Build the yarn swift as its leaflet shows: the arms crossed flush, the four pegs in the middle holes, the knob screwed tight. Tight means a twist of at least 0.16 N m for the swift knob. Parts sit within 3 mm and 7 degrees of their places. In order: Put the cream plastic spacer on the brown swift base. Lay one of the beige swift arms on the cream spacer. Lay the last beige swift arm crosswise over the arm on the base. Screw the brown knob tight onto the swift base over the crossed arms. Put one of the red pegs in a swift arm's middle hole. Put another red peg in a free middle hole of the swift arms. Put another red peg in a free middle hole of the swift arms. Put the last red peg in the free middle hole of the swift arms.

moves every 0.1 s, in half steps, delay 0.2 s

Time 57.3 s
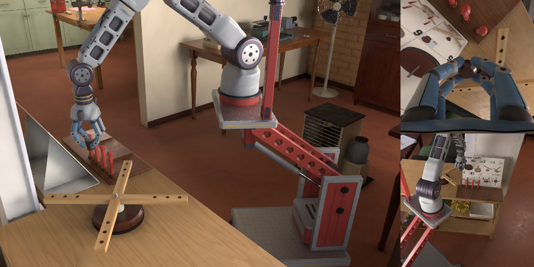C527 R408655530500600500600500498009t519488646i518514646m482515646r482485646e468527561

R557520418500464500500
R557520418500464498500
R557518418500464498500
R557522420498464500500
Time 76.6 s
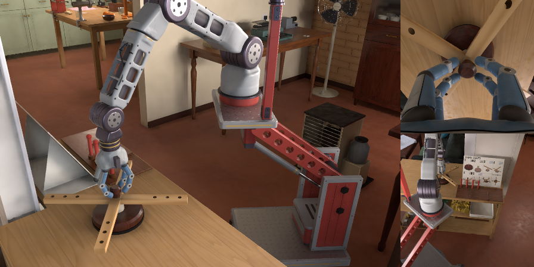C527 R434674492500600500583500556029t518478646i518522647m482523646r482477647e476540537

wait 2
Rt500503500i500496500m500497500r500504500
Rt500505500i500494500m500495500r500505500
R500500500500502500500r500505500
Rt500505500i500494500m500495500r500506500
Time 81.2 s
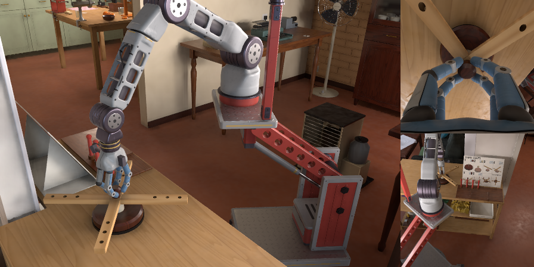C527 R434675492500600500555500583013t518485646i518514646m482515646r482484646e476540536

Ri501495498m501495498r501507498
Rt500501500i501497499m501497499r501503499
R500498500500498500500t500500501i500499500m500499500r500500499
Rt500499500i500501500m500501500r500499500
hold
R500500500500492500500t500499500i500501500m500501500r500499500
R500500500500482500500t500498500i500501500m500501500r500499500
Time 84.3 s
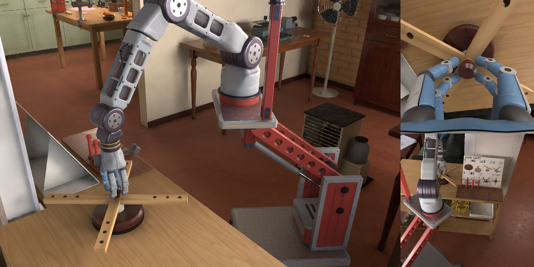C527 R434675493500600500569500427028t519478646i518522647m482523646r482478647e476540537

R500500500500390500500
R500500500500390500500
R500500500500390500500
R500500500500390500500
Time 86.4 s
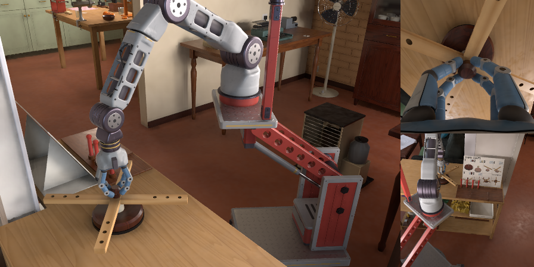C527 R434675493500600500596500529012t519485646i518513646m482515646r482485646e476540537

R500500500500608500500r500510497
R500500500500608500500
R500500500500610500500
R500500500500610500500
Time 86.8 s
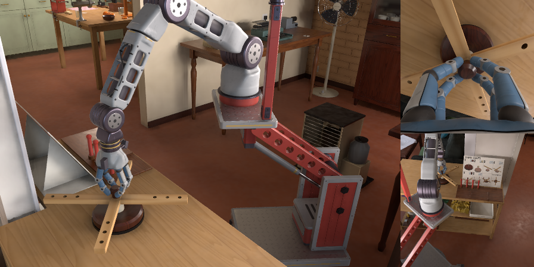C527 R434675493500600500587500452011t519486646i518513647m482515646r482485646e476540537

R500500500500610500500
R500500500500610500500
R500500500500610500500
R500500502500610500500
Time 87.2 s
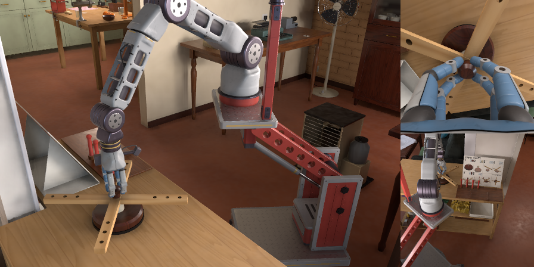C527 R434675492500600500524500403011t519486646i518513647m482516646r482485646e476540537

R500500502500608500500
R500500502500608500500
R500500502500610500500
R500500502500610500500
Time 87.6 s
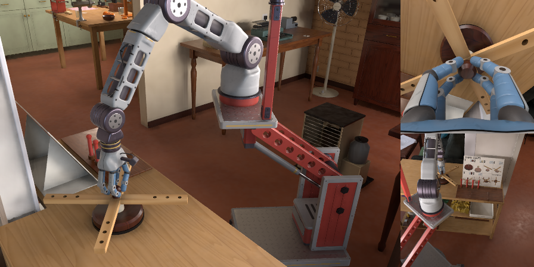C527 R434675492499600500446500416011t519486646i518513647m482516646r482485646e476540536

R500500502500610500500
R500500502500610500500
R500500502500610500500
R500500502500610500500
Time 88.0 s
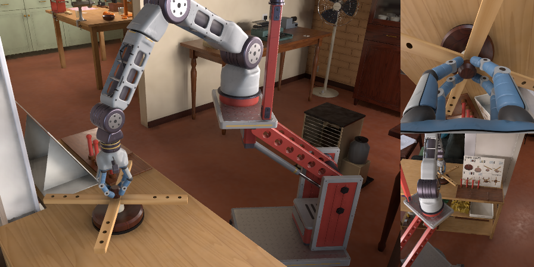C527 R434675492500600500402500483011t519486646i518513647m482516646r482485646e476540536

R500500502500610500500
R502500502500608500500
R502500502500608500500
R502500502500610500500
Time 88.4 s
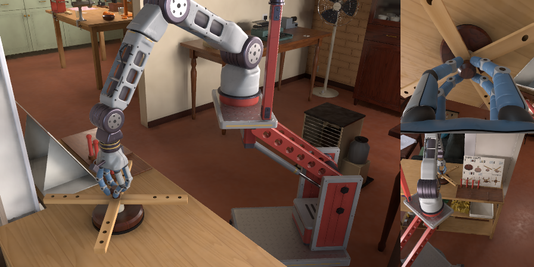C527 R434675492500600500420500560011t519486646i518513647m482515646r482485647e476541536

R502500502500610500500
R502500502500610500500
R502500502500610500500
R502500500500610500500
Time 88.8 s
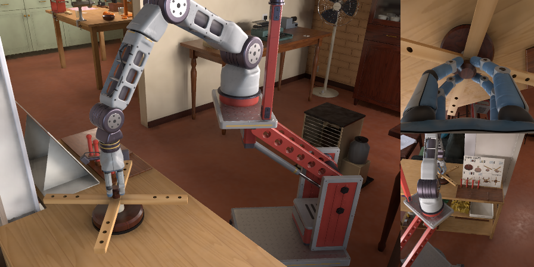C527 R434675492500600500489500599011t519486646i518513646m482515646r482485647e476540537

R502500500500602500500
R502500500500564500500i500491497m500491496
hold
R500500500502504500500
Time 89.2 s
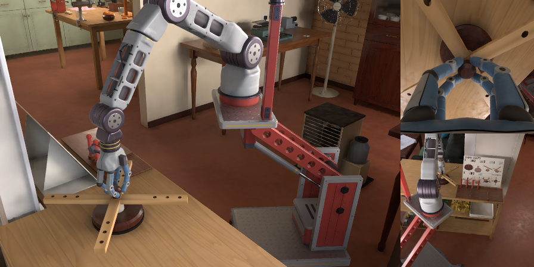C527 R434675493500600500554500584011t519486646i518513646m482515646r482485647e476540537

hold
hold
R502500500500498500500t499503498i500493497m500493497r500507497
Rt500501499i500498499m500498499r500503499
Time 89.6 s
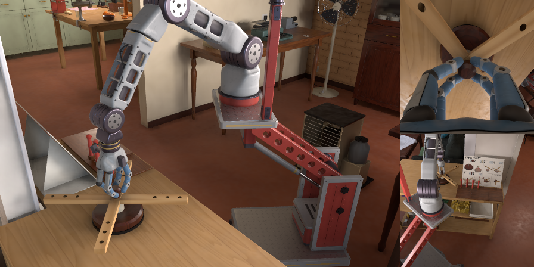C527 R434675493500600500556500583011t519486646i518513647m482515646r482485647e476541536

Rt500499500i500501500m500501500r500499500
R500500500500496500500
R500500500500486500500t500499500i500501500m500501500
R500500500500472500500i500501500m500501500r500499500
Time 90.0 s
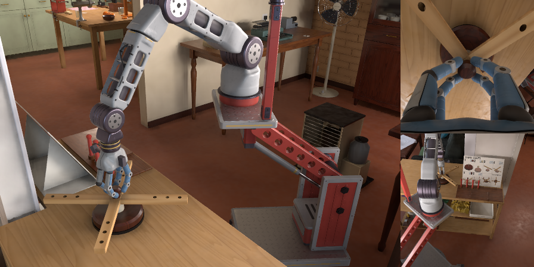C527 R434675493500600500554500584014t519484646i518515647m482516646r482483647e476540536

R500500500500440500500t500497500i500503500m500503500r500497500
R500500500500410500500t500493500i500508499m500507500r500494499
R500500500500396500500t499492500i500508499
R500500500500394500500t499496501i500505500m500504501r500497500
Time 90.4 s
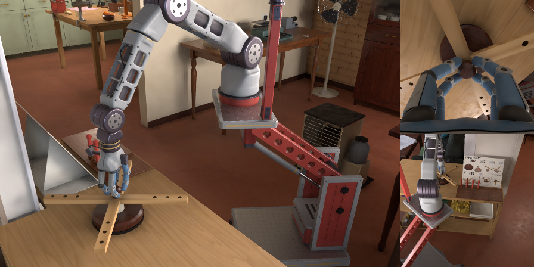C527 R434675493500600500515500599021t519481646i518518647m482519646r482480647e476540536

R500500500500394500500
R500500500500394500500
R500500500500394498500t500501500m500499500
R500500500500394498500
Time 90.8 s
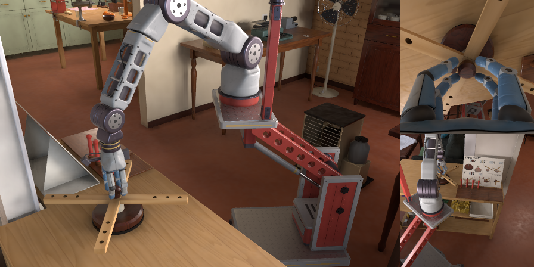C527 R434675493500600500440500580030t518477647i518523647m482523647r482477647e476540536

R500500500500394500500
R500500500500392500500
R500500500500392500500
R500500500500394500500
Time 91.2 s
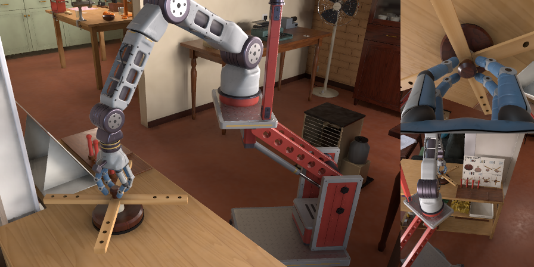C527 R434675493500600500401500512029t518477647i518523647m482523647r482477647e476540536

R500500500500394500500
R500500500500394500500
R500500500500394498500
R500500500500394498500
